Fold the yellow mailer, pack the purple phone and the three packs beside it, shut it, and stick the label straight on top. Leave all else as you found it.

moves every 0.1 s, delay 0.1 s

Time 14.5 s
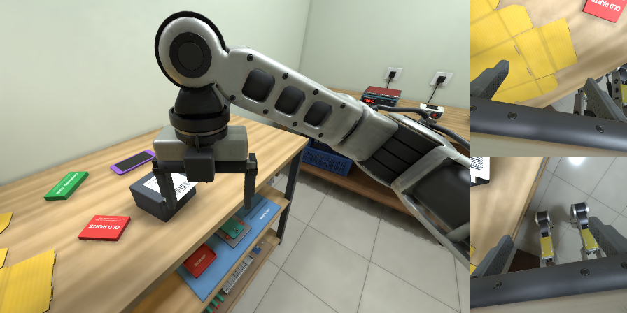C534 R489559304500600500600500499110e557534304 L395554289500600500600500499110e373512225 E500534

L499500499 B500500574
B500500577
B500500580
R499500500 B500500582
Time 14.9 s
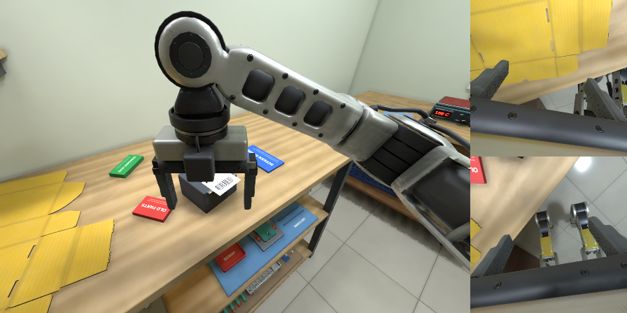C534 R489559304500600500600500499110e558534304 L395554289500600500600500499110e373512225 E500534

B500500583
B500500584
B500500583
B500500582
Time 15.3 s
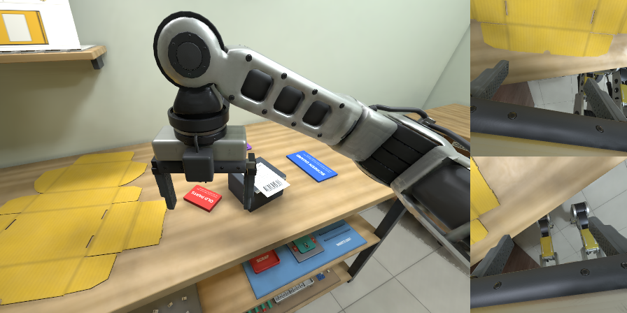C534 R489559304500600500600500499110e557534304 L395554289500600500600500499110e373512225 E500534

B500500580
B500500578
B500500574
B500500570
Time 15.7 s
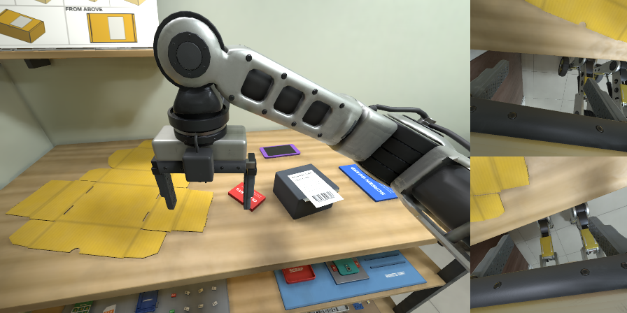C534 R489559304500600500600500499110e557534304 L395554289500600500600500499110e373512225 E500534

B500500565
R501500500 B500500560
B500500554
L501500500 B500500547
